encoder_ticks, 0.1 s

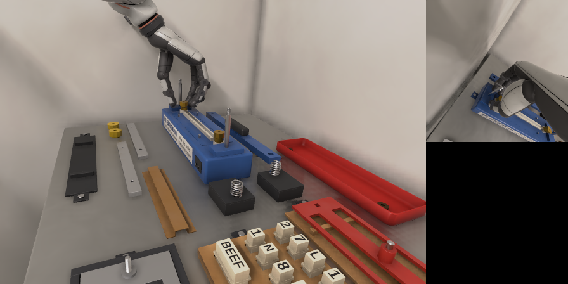R joints -21 19 77 -46 68 32, 722 179 87, -1 0 -100, 94 -34 -1, 26, tips 21 42 176, 30 90 178, 5 90 178, -18 91 173, -39 94 155. Torso joints 326. Base. Camera 270 -430 266, 64 67 -38, 73 -68 5
1809,2268,2924,1522,2817,2415,26,21,42,176,30,90,178,5,90,178,-18,91,173,-39,94,155,326,0,0,2048

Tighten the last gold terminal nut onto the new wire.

1826,2201,3012,1532,2782,2423,26,21,43,176,30,90,178,5,90,178,-18,91,173,-39,94,155,326,0,0,2048
